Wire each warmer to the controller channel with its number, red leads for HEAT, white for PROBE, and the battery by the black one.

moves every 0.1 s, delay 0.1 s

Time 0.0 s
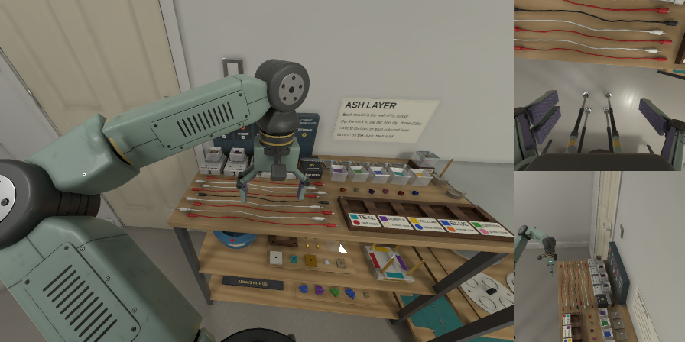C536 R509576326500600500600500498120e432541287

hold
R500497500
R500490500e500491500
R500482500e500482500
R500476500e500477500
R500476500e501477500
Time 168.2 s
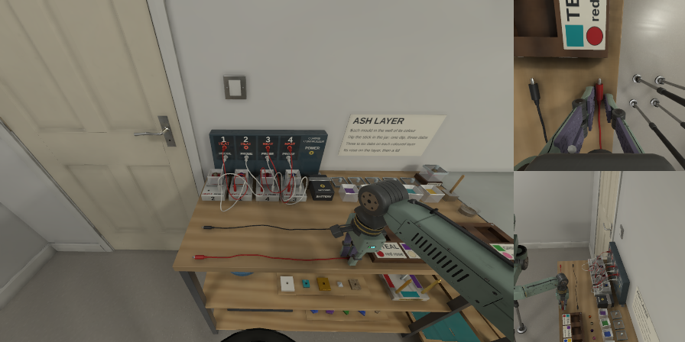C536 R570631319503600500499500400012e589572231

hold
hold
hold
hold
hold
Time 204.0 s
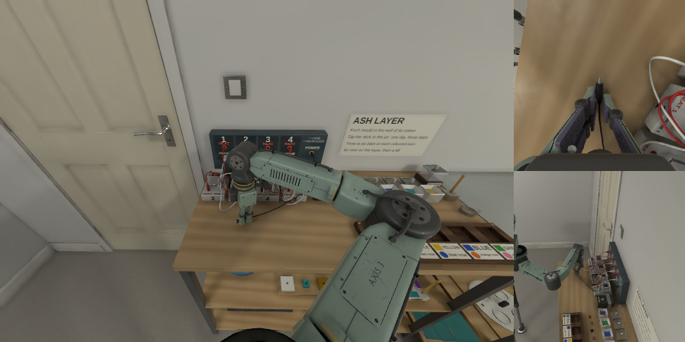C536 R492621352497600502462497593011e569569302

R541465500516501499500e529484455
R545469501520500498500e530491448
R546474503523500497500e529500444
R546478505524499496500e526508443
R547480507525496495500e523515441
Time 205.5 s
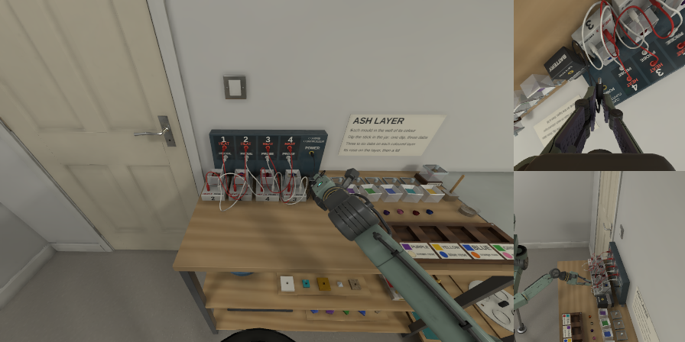C536 R556594367508527596416450521011e587604230

R527505526518496475500
R524512531512497474500
R520518533506498473500
R514525531502499476500
R508529525499499481500
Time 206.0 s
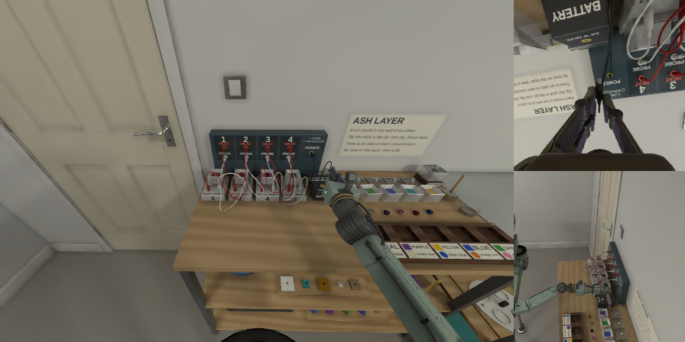C536 R568602384508504600401494509010e584615235

R503527517499499489500
R500521509499500496500
R500512503
R500505501
R500501501500500500500
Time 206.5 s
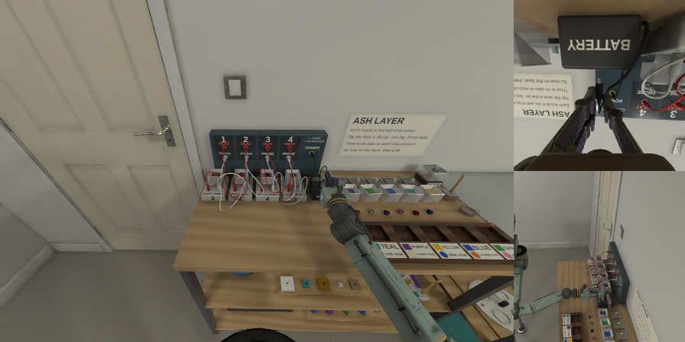C536 R569609387509505600400501509010e583619239

hold
R500500500
hold
R500502500499500500500
R500504500
R500505500499500500500
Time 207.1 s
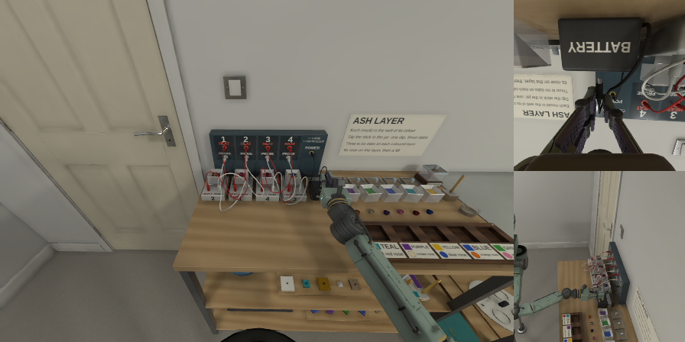C536 R569610387509506599400501509010e583618239

R500505499
R500504500
R500504500
R500504500
R500504500
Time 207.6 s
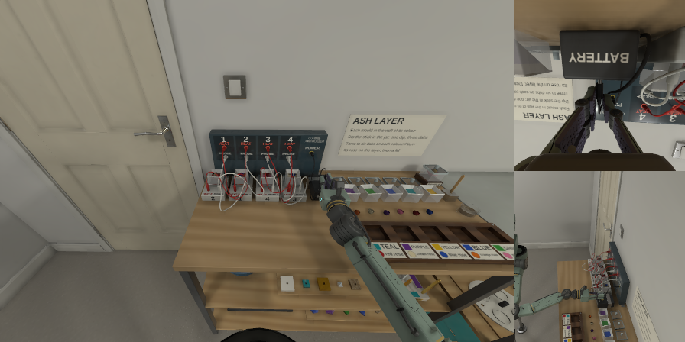C536 R569613387509506599400501509010e582620238

R500505500
R500507500
R500509500
R500512500
R500513500
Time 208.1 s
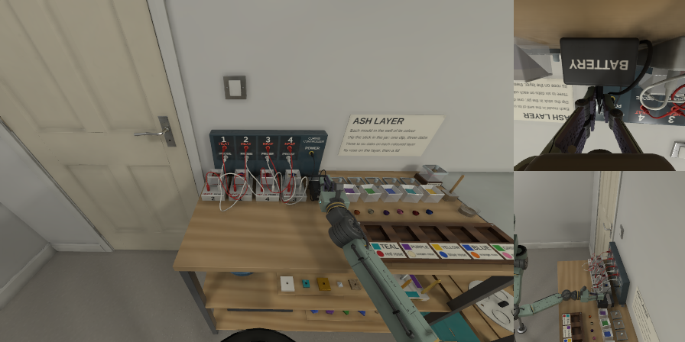C536 R569614387508504600400501508010e581623238

R500514500
hold
hold
R500505501
R500501501
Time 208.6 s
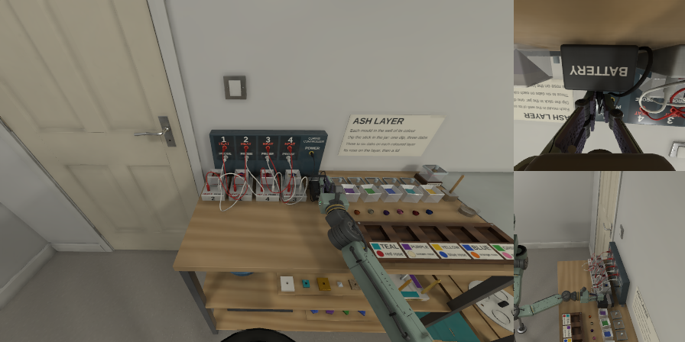C536 R569615387509504600400501509011e580624238

R500498501
R500497500
R500496500
hold
hold
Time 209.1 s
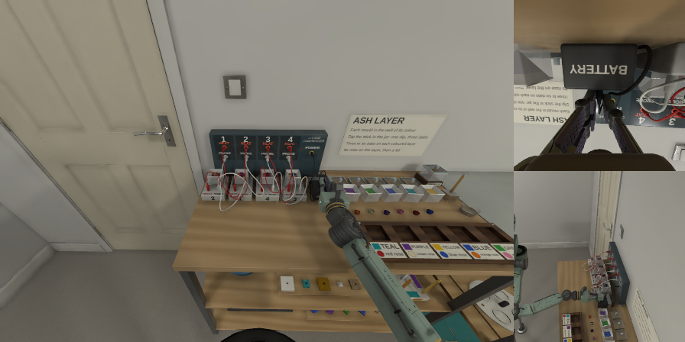C536 R569615387509507599400501509011e582620238

R500497500501500499510
hold
hold
hold
hold
